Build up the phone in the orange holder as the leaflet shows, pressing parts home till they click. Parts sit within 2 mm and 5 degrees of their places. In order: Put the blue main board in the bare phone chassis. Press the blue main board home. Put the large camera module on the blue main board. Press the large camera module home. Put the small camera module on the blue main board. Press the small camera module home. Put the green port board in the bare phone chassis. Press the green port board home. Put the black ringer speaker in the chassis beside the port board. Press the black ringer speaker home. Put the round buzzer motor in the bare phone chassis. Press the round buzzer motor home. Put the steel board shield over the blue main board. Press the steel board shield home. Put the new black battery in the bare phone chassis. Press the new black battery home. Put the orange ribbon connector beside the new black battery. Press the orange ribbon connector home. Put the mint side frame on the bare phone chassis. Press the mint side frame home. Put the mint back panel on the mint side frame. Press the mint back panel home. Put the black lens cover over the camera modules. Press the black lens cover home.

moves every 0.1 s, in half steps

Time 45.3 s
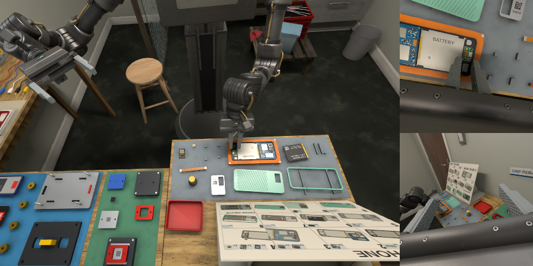C558 R417579340579507440440498420110e359611432 L522659334500591459400500500018e559641416

L500500500500500500482
hold
hold
hold
L500502500
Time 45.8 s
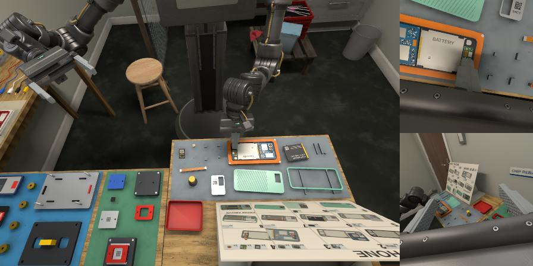C558 R417579340579507440440498420110e359611432 L522659334500591459400500500000e559641416

L500508500
L502512502
L502514502
L502514502
hold
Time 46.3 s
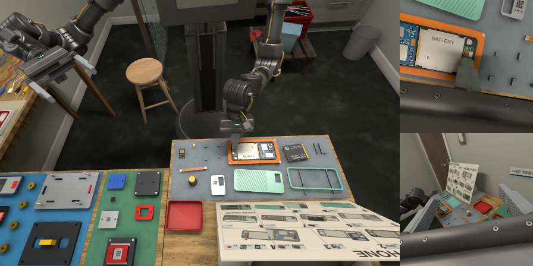C558 R417579340579507440440498420110e359611432 L522660334500591458400500500000e560642417

hold
L490494501496502500500
L474478503490508501500
L448474503482514505500
L428480506476516505520
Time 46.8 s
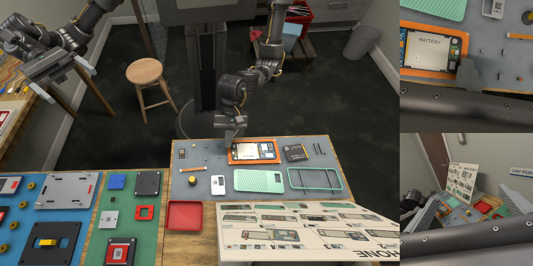C558 R417579340579507440440498420110e359611432 L514656335495586449400498507000e562642417

L417488508474518505500
L415492508474520505500
L415498508474522507500
L413502507474522507500
L421508508476520505500
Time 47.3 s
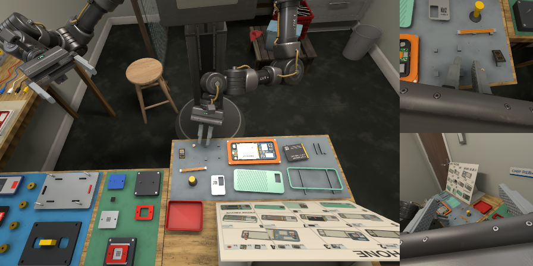C558 R417579340579507440440498420110e359611432 L491655337481571432403499526020e574632401

L431512508478516505500e508428416
L456516506484512503500e497448446
L478516503492508502500e495470472
L494510502496504502500e501488490
Le502498498
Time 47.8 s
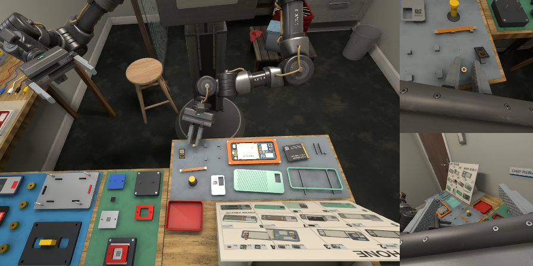C558 R417579340579507440440498420110e359610432 L483659338474562426406500533020e574619388

hold
hold
L500510498
L500518498
L502514500500500500497
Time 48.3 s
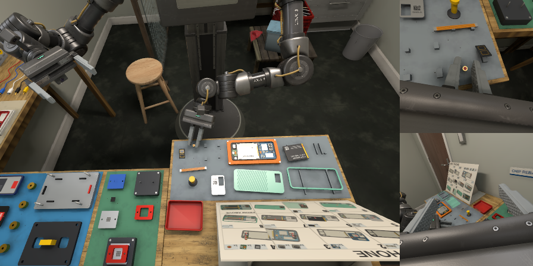C558 R417579340579507440440498420110e359611432 L483661338474562426406500533020e574619388

hold
L500500500500500500496
hold
L500500500500500500497
hold
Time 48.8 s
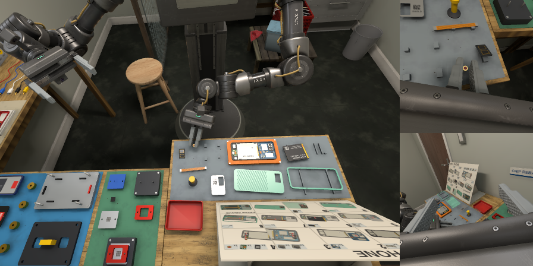C558 R417579340579507440440498420110e359611432 L483661338474562426406500533013e574619388

L500500500500500500497
hold
L500500500500500500497
hold
hold
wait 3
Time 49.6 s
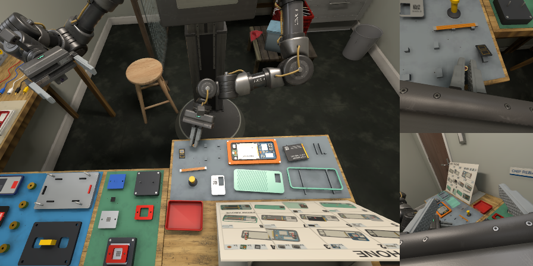C558 R417579340579507440440498420110e359611432 L483661338474562426406500533007e574619388

L504486500
L512472497
L539466486
L567468476
L586478467
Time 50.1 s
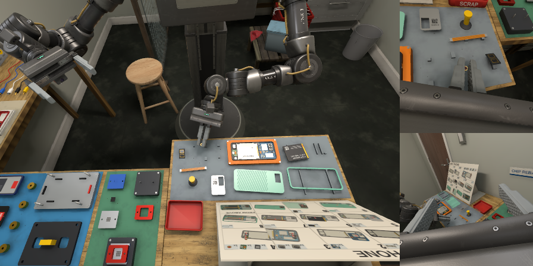C558 R416579340579507440440498420110e359611432 L491655335474563426406500533007e581620390

L594486463
L596496463e570512542
L594502465e564506537
L584510468
L567512474500500500500
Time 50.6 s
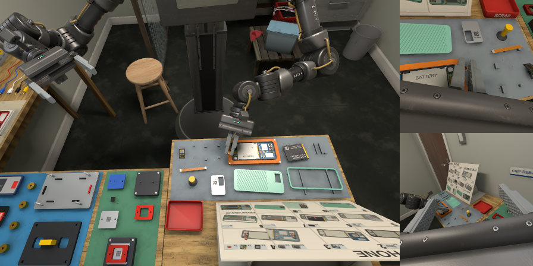C558 R417579340579507440440498420110e359611432 L517654325474562426406500533007e599622399

L543516482
L521516491
L506512498
hold
hold
hold
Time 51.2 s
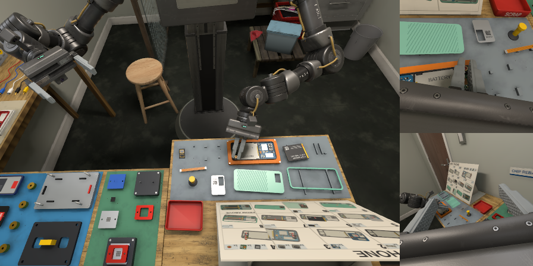C558 R417579340579507440440498420110e359611432 L521657323474563426406500533007e603621401

L500506502
L500510502502500498500
L500508502
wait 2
L500500500
L500500500500500500505
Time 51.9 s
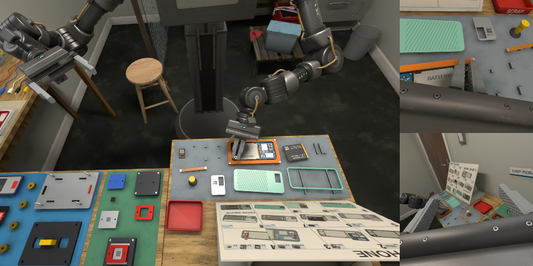C558 R417579340579507440440498420110e359611432 L521659323475563427406500533007e603621401

hold
hold
hold
hold
L500496500
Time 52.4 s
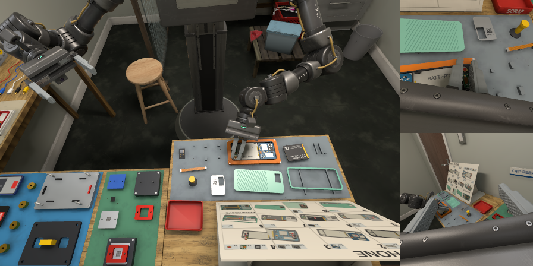C558 R417579340579507440440498420110e359611432 L521659323475564427406500533012e603621401

L500492500
hold
hold
hold
L503500510500500500487
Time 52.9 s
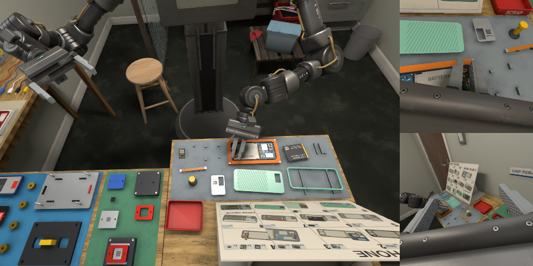C558 R417579340579507440440498420110e359611432 L521658323475563427406500533012e603621401

L505500518
L505500520
L501498516
L502498508
L500500502
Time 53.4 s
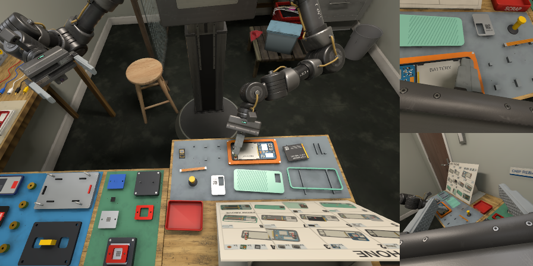C558 R417579340579507440440498420110e359611432 L522657327475563427406500533000e605622403

L500506500
L500510500
L500508496
L500502494
L500500494
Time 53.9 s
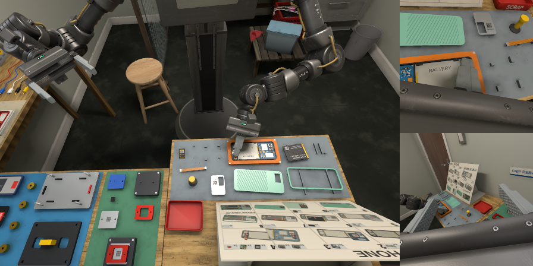C558 R417579340579507440440498420110e359611432 L522659326475563427406500533000e605622402

L500500494
L500500492
L500498492
hold
L500498500
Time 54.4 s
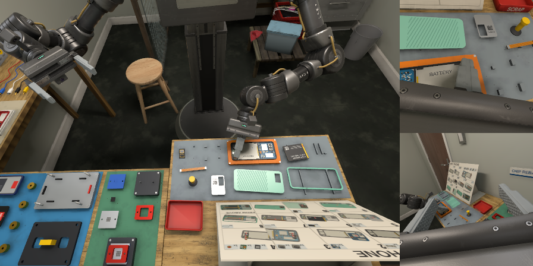C558 R417579340579507440440498420110e359611432 L522659325475563427406500533000e604621402

L500492500
L500486500500500500525
hold
L500496500
hold
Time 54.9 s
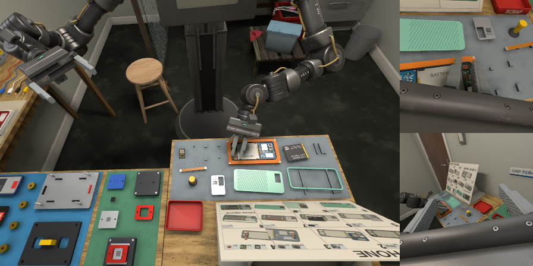C558 R417579340579507440440498420110e359611432 L522657325475563427406500533017e604621401

hold
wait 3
L500500502500500500475
hold
hold
hold
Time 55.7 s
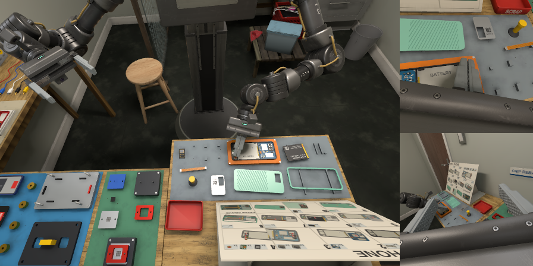C558 R417579340579507440440498420110e359611432 L522657325475563427406500533000e604621401

hold
hold
L500502498
L496508494
L496512494
L498512498
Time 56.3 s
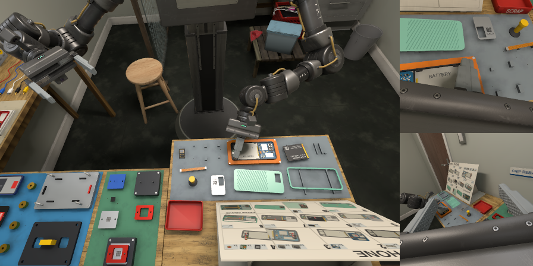C558 R417579340579507440440498420110e359611432 L522658324475563427406500533000e604621401

L502514500
L502516502
L504518504
hold
hold
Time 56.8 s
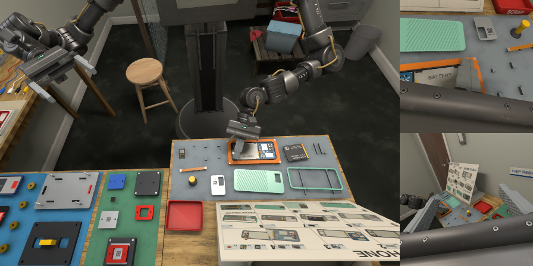C558 R417579340579507440440498420110e359611432 L522659323474562426406500533000e604621401

hold
L494498496502496500500
L485482481500492500500
L470476456496484502500
L457484440496476500540
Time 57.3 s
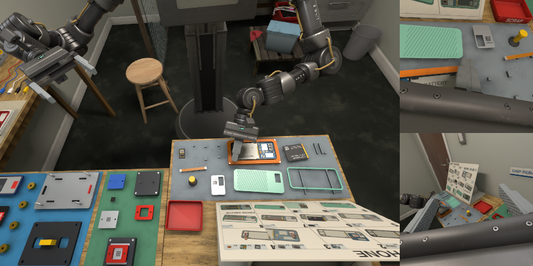C558 R417579340579507440440498420110e359611432 L520657320477561424404500529000e599621398

L450494431496470500540
L448500429496470500540
L455504438496474502540
L465508448496478502529
L480512469496486500500
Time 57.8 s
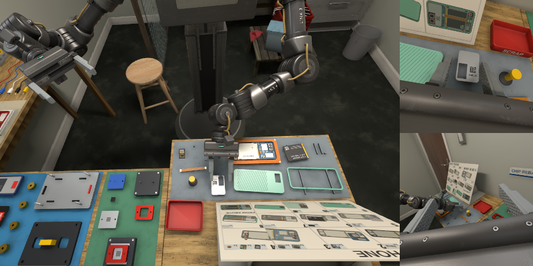C558 R417579340579507440440498420110e359610432 L506657302498558419400500503056e574617386

L489512485498492500500
L496510496
L500504498
hold
hold
